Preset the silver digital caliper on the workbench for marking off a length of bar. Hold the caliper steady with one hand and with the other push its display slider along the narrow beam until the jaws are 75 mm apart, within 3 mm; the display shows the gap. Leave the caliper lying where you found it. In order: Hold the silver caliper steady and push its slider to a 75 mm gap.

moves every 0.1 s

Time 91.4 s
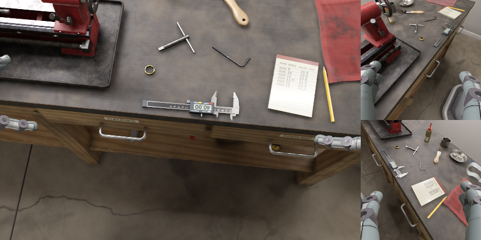C572 R576673314451563560562477575126t500425646i512574647m488574647e605673193 L419680325565566538548503412126t500575645i512426647m488426647e314652237

R499498499 L499499499t500499500i500501500m500501500
R498499499t500506500i500494500m500494500 L500499499t500494500i500506500m500506500
R497499499t500512500i500489500m500489500 L502499499t500488500i500512500m500512500
R493501500499500500500t500511500i500489500m500489500 L507500499499500500500t500489500i500511500m500511500
R487502502498501500500t500509499i500490499m500490499 L513501500t500491500i500511500m500511500
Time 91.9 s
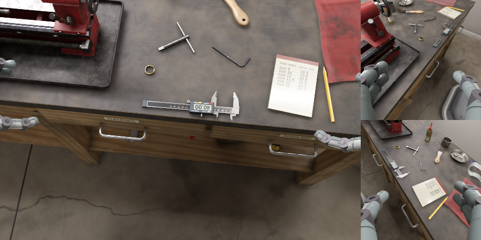C572 R574673315451563560562478575108t500437646i512562647m488562647e605672193 L421680325565566537548502412108t500563646i512438647m488438647e315655239

R481504504497501500500t500507500i500489500m500489500 L519502501498501501500t500493500i500511500m500511500
R476506505496501500500t500506500i500489500m500489500 L525504501497501501500t500494500i500511500m500511500
R472507505496501500500t500506500i500488500m500488500 L530505501497501501500t500494500i500511500m500511500
R470509505496501500500t500506500i500489500m500489500 L532505501498500501500t500494500i500511500m500511500
R468510505496501500500t500507500i500489500m500489500 L534505500498500501500t500493500i500511500m500511500
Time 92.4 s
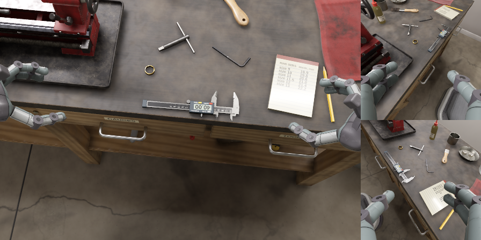C572 R561678318452568556564483575081t500447646i512545647m488545647e608666196 L435683326565569533547499411081t500553646i512455647m488455647e323671253

R469511505496501501500t500508500i500488500m500488500 L533506500497501501500t500492500i500511500m500511500
R468512505496501501500t500509500i500488500m500488500 L534507501497501501500t500491500i500512500m500512500
R469512505496501500500t500509500i500488500m500488500 L533507501497501501500t500491500i500512500m500512500
R470513505496500500500t500509500i500495500m500495500 L533508501498500501500t500491500i500505500m500505500
R470514505496501500500t500509500i500495500m500495500 L533509501498500501500t500491500i500505500m500505500
